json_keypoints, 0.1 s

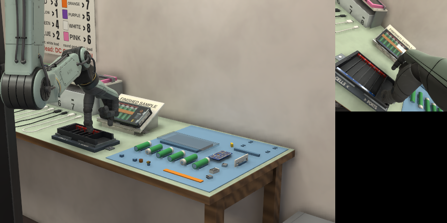R 80 380 61, -1 -3 -100, 33 94 -3, 49, tips 20 12 147, 19 107 150, 8 53 90, -13 49 80. Camera 739 -1201 596, -25 93 -28, 96 26 0
{"arm": {"points": [81.2, 383.5, 181.2, 68.8, 347.2, 62.3, 91.5, 412.3, 60.1], "thumb": [19.9, 11.8, 146.8], "index": [19.4, 107.2, 149.7], "middle": [8.3, 52.6, 89.8], "ring": [-13.4, 48.5, 79.8]}}

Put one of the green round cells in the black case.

{"arm": {"points": [106.8, 375.9, 180.2, 101.1, 343.9, 61.4, 111.9, 398.0, 59.2], "thumb": [20.8, 21.1, 131.9], "index": [19.3, 97.1, 142.7], "middle": [8.2, 52.5, 89.9], "ring": [-13.4, 48.5, 79.9]}}
